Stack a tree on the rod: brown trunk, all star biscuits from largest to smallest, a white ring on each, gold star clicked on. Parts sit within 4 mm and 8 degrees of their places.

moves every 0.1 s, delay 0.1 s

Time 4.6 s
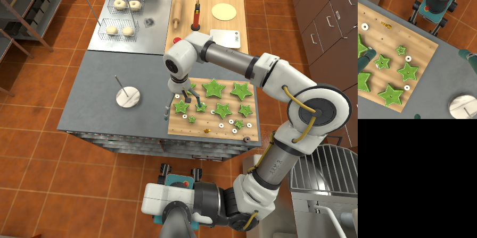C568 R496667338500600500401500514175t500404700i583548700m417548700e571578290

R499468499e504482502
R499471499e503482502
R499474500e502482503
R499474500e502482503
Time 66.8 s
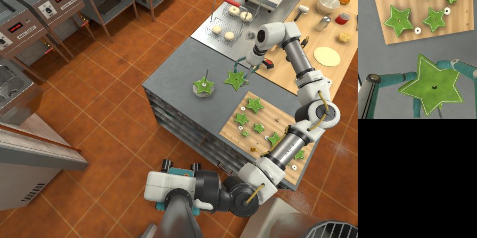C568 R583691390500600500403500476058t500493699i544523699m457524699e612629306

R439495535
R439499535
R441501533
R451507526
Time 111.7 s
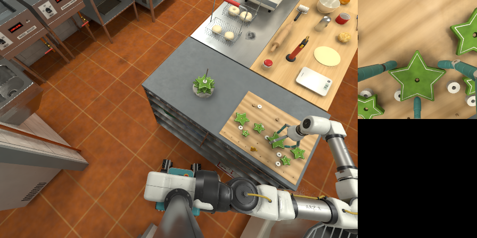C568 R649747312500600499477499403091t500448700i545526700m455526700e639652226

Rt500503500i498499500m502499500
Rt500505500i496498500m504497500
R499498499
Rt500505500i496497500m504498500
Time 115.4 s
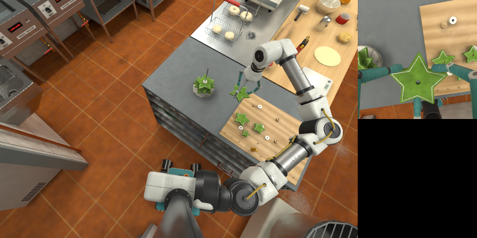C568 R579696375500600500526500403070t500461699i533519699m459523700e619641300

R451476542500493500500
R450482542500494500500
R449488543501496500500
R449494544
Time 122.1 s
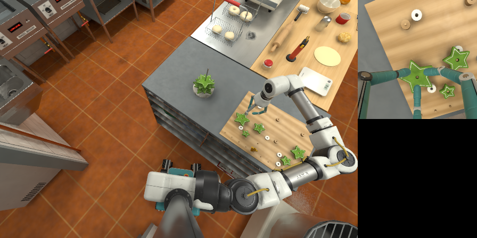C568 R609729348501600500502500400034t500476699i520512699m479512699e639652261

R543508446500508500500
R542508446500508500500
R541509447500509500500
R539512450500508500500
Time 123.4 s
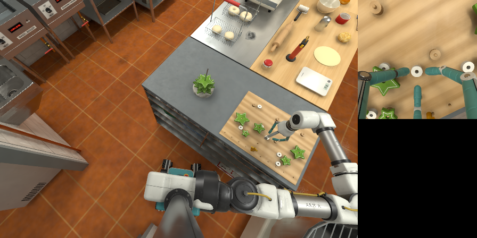C568 R635741317500600500485500401036t500476700i521512699m479513699e640651229

R498513500499501499500
R499514500
R499514500
R499513499500500500500
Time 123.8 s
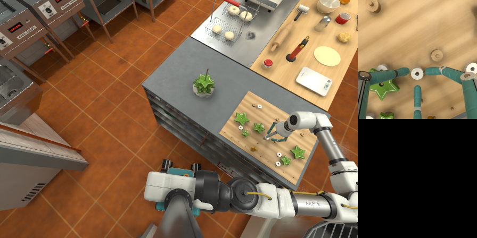C568 R635746317500600499484499401036t500476700i521512699m479513699e640652231

R499508499
R498504499
hold
Rt500503500i498498500m502498500
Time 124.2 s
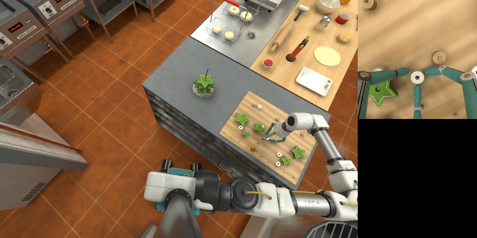C568 R635749317500600499484499401036t500476700i521512699m479513699e640652232

Rt500505500i496497500m504497500
R499498499t500505500
Rt500505500i496498500m504498500
Rt500505500i496498500m504498500
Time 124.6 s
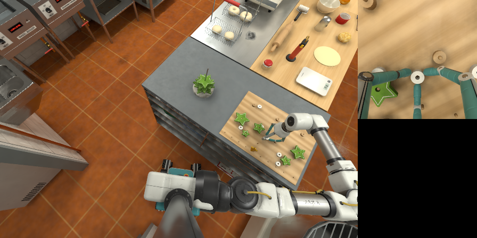C568 R635749317500600499484499401026t500481700i517510699m483510699e640652232

Rt500505500i496498500m504498500
Rt500503499i496498499m504498499
Rt500505498i493496497m507495497
hold
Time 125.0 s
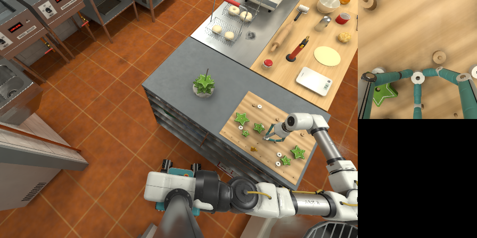C568 R635749317500600499484499401022t500484700i515509700m484509700e640652232

hold
hold
R499485499
R497472501
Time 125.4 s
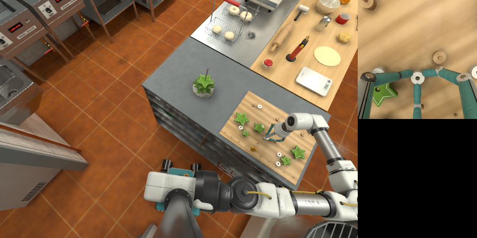C568 R635749317500600499484499401021t500484699i515509699m484509699e640652232

R487460511
R475458521
R464461533
R457466539
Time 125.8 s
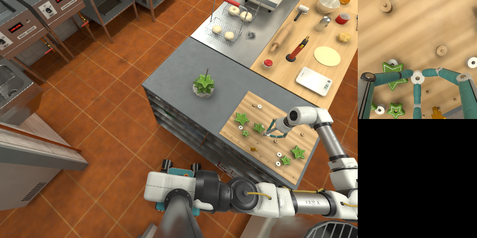C568 R628735323500600500484500401021t500484699i515509699m484509699e640652236

R455468541e500500548
R454469542e498496550
R454469542
R454470542
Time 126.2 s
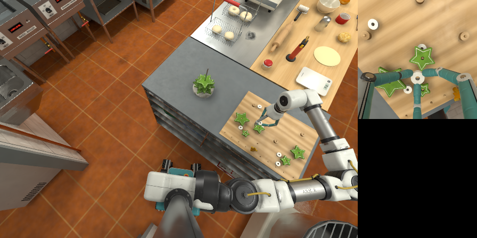C568 R613725338500600499484499401021t500484699i515509699m484509699e640651254

R454470542
R454470541
R454470541501500500500
R454470541m508497497
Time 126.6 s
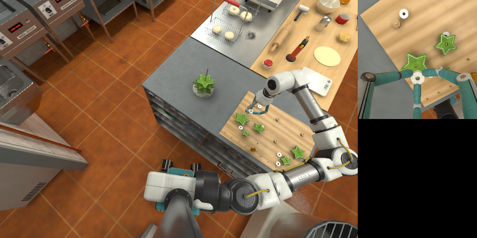C568 R600716351500600499484499401021t500484699i515509699m484509699e637650268

R454470541
R454470542e474487552
R454470542e470484549
R454470541m506496498
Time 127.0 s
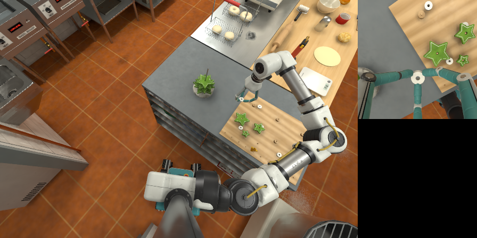C568 R584706366500600500484500401021t500484699i515508699m485510699e629647287

R454470541
R454470542
R454471542
R453472542
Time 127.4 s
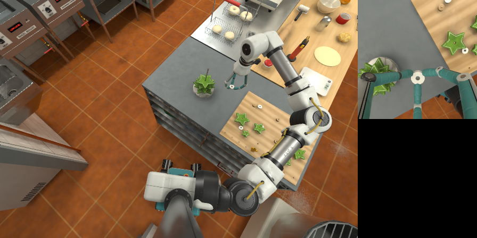C568 R567695382500600499484499401021t500484699i515508699m485509699e612639308

R452476542
R452481543
R451488544
R452496543
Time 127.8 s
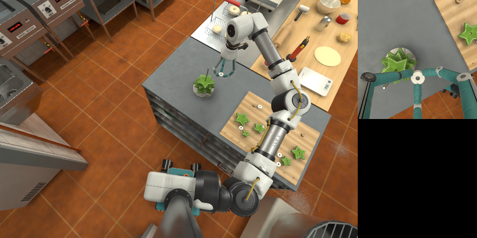C568 R553688396500600499484499401021t500484699i515508699m485509699e598635319

R460505536
R471512525i493498498m506495498
R484511513
hold
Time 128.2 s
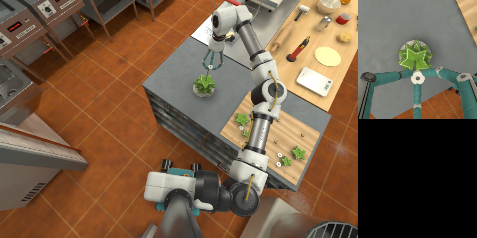C569 R541691408500600499484499401021t500484699i515509699m484509699e579635329

hold
hold
R499499499501500500500
Ri494496498m507497498
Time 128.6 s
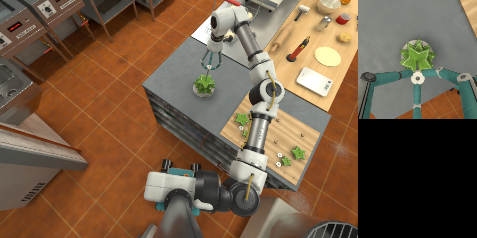C568 R540691408500600500484500401021t500484699i515509699m484509699e579635329

hold
R499500499
R499502499
R499504499
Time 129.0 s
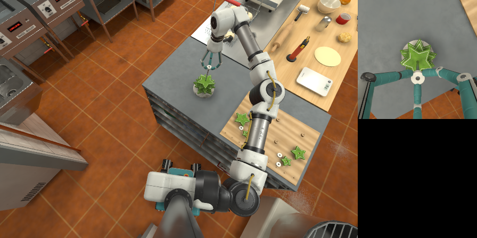C568 R540692409500600500484500401021t500484699i515509699m485509699e579635329

R498507499
R498513499
R498522499
R499533499
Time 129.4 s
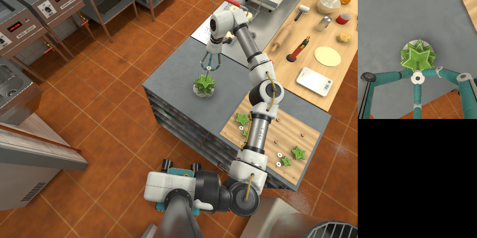C568 R540696409500600500484500401021t500484699i515509699m485509699e579637329

R499544499
R499551498
R499554498
R498547498
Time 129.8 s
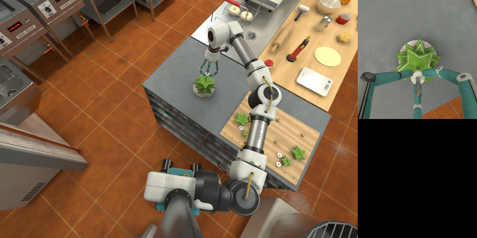C568 R540713408500600500484500401021t500484699i515509699m485509699e581646329

R499535499501500501500
R499521499t500502499i497499499m503498499
R499510499t500499500i499500500m500500501
R498503499500500500500i501500500m499501500
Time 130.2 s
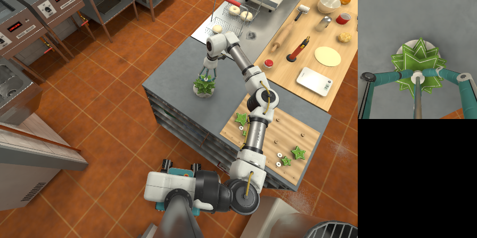C568 R540723409500600501484501401023t500483699i515509699m484510700e582651329

R498500499t500499500i502501500m499501500
Rt500498500i502501500m499501499
Rt500497500i502501500m498501500
Rt500494500i503502500m497502500
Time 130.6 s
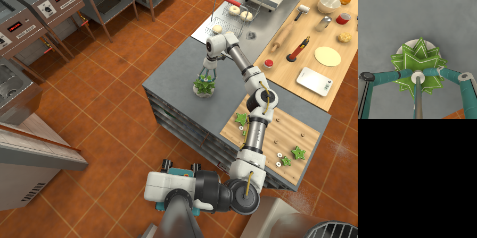C568 R540723409500600500484500401028t500481699i518510699m482511699e582651329

Rm497501500
Ri502501500
hold
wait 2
R503488495t500496500i504502500m496502500
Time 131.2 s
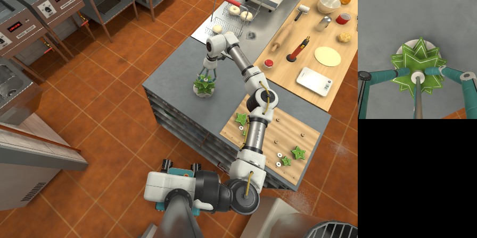C568 R540723409500600500484500401035t500476699i521512699m479512699e582651329

R510479490
R524477478
R538484466t500498500i502501500m498501500
R546495457500499500500t500493500i506504500m494504500
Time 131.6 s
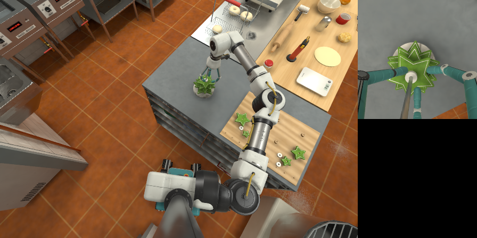C569 R548717403500600501484501401044t500472699i525514700m475514699e593648324

R547503453500498500500t500487500i511507500m489506500
R545509451499497500500t500484500i514508500m486508500
R543512450499496500500t500488500i511506500m489506500
R543514450499496500500
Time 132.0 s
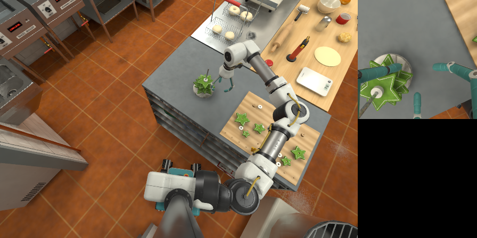C568 R562719389500600502487501401075t500456699i538522700m462522700e607650314

R542514450499496500500
R543514450498497500500
R542514450498497500500e536503449
R543514450499496500500
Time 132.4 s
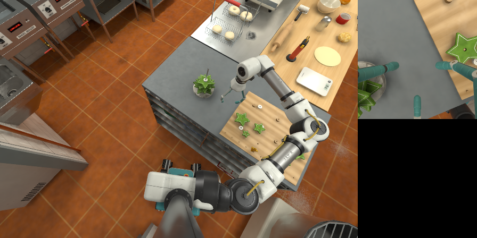C568 R579725370500600501491501400082t500452699i541524700m459524699e625653293

R542514450499496500500
R542516450499496499500
R539518454499497499500
R530523464
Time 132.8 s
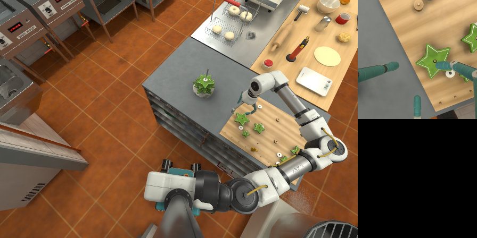C568 R592731355500600500496500400082t500452699i541524700m459524699e633654279

R519526476499498500500
R509520488
hold
hold
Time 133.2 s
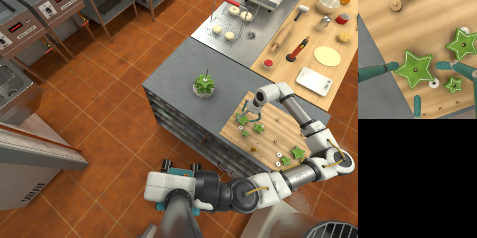C568 R598739347500600500498500400082t500452699i541524700m459524699e637656268

hold
R499504499
R499509499
R499513499
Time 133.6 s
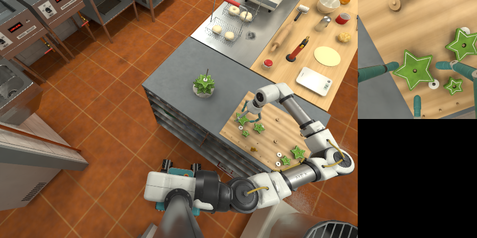C568 R599740347500600499498499400082t500452699i541524700m459524699e637656268

R499513499501501500500
R499514500
R499513499
R499509499
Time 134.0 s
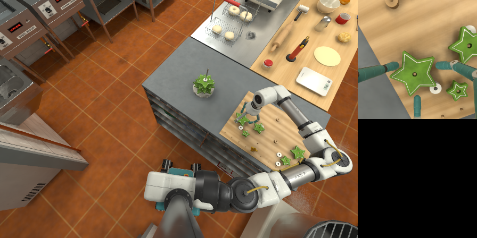C568 R599745347500600500497500400082t500452699i541524700m459524699e637657268

hold
hold
Rt500503500i497499500m502499500
Rt500505500i496498500m504498500
Rt500505500i496498500m504498500
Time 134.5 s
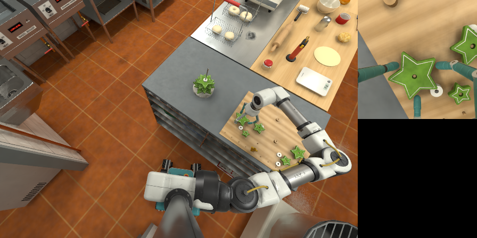C568 R599747347500600500497500400079t500454699i540523700m460523699e637658268

Rt500505500i496497500m504498500
Rt500505500i496497500m504497500
Rt500505500i496497500m504497500
Rt500501500i498499500m501499500
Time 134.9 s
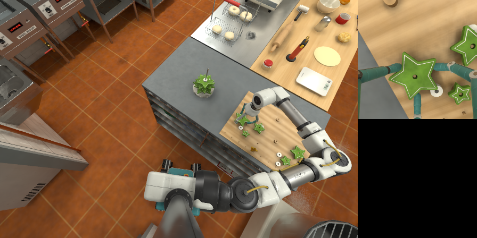C568 R599747347500600500497500400070t500459700i536521700m464521700e637658268

Rt500506499i493496499m506496499
Rt500510498i488492498m512493498
Rt500512498i486491497m514491497
Rt500512498i489490497m510492498
Ri492490498m505492499
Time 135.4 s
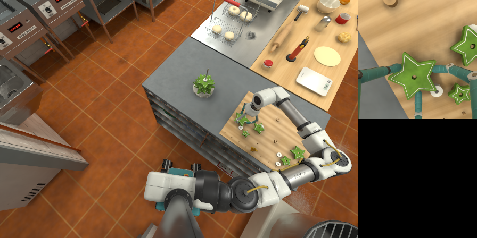C568 R599747347500600500497500400062t500460699i530521699m471520699e637658268

Ri493489498m504492499
hold
Ri494488498m504491499
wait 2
R498487500i494488498m502491499
R496474503500501500500
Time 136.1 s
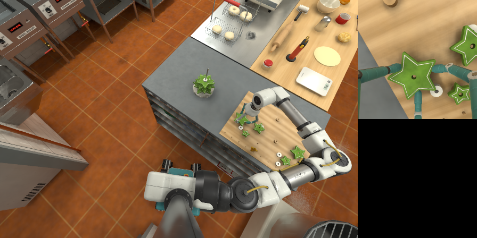C568 R599747347500600500497500400062t500459699i531519699m471519699e637658268

R487461511500505500500
R477455520500510500500e493489523
R470452528500514500500i495488498m501492499e488488534
R467453531499516500500e486486537
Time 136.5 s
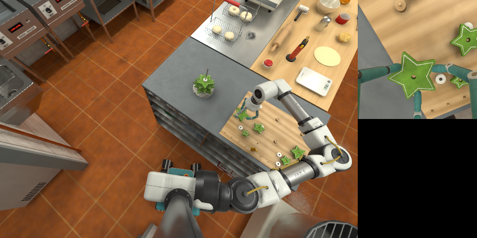C568 R593732353500600500487500401062t500459699i531519699m470518699e634654275

R466453532500516500500
R466453531500516500500
R466452531500516500500
R466452531500516500500
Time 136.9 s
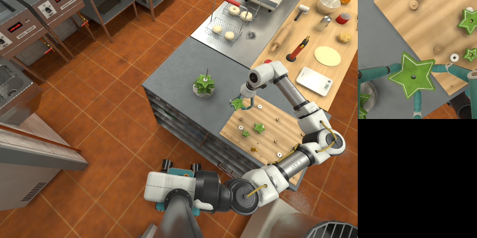C568 R582716364499600500468500405062t500458699i531519699m470518699e628649289

R466453531500516500500
R466453531500515500500i496489498m500491499
R466454532500515501500
R465456533500515500500
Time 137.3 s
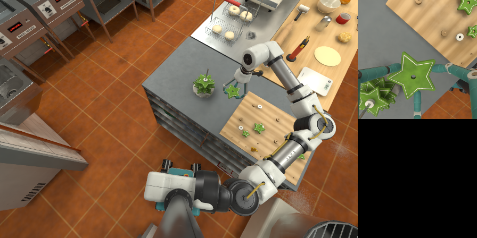C568 R570700375499600500451499413063t500458699i531519699m469517699e618642302

R462462535501513500500
R458470538501510500500
R456480541501507500500
R454489543500504500500
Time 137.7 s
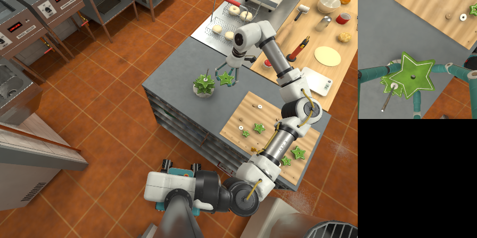C568 R557689389498600500440499420063t500458699i531518699m469517699e604636315

R453495544
R454500542
R463506533
R474512523
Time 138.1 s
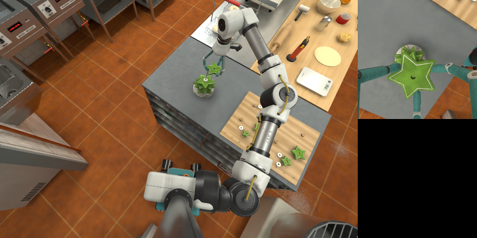C568 R542689403498600499438498421063t500458699i531518699m469517699e584634326

R487511512
hold
hold
hold
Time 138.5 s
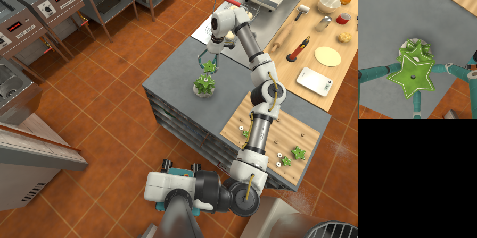C569 R540692407499600499438499421063t500458699i531518699m469517699e581636328

R498501497502500500500
R497503496503500499500
R497506496
R498509497
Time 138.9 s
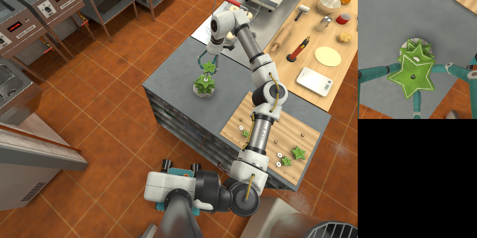C568 R539693406499600502439501421063t500458699i531518699m469517699e583636328

R498516499
R499525499
R499536499
R499544499
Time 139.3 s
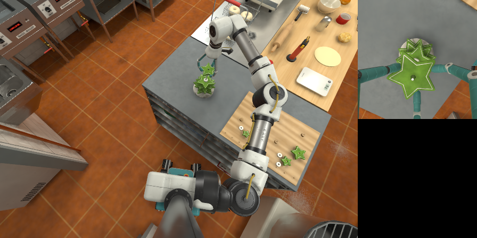C568 R539701406499600502438501421063t500458699i531518699m469517699e584640328

R499549498
R499547499
R499537499
R499526499t500510498i497492499m501494499
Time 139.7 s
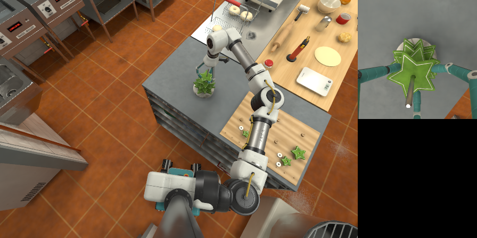C568 R539716406499600502439501421063t500458699i531518699m469517699e585647327

R498513499t500503500i499497500m500498500
R498505498t500499500i501500500m499500500
Ri501501500m499501500
Rt500499500i502501500m498501500
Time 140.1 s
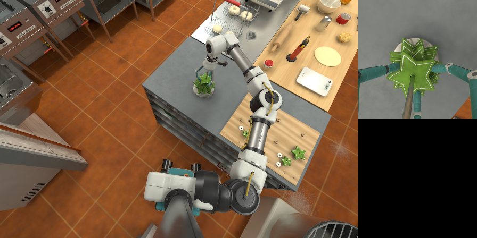C568 R539721406499600502439501421065t500456699i531519699m469517699e585650327

R499499499t500499500i503501500m497501500
Rt500495500i507503500m493503500
Rt500494500i508504500m491505500
Rt500497500
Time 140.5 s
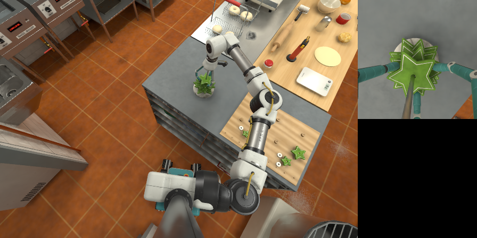C568 R539722406499600502438501421079t500451699i538523699m462521699e585651327

Rt500501500
Rt500502500
hold
Ri501500501m500501501
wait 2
R501488493
R504479485
